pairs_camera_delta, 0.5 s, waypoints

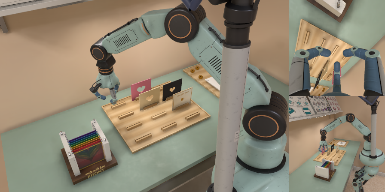R -152 14 1102, 1 76 65, -49 -56 67, 34, tips 0 -25 132, 22 13 132, -21 13 132. Base. Camera 876, -4 -78 -62

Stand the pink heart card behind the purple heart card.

position x=+108 y=-85 z=+148 rotation rx=-1.0 ry=+0.2 rz=-0.9 thumb thumb_x=+0 thumb_y=+0 thumb_z=+0 index index_x=+0 index_y=+0 index_z=+0 middle middle_x=+0 middle_y=+0 middle_z=+0 | base forward=+0 left=+0 turn_left=+0.0
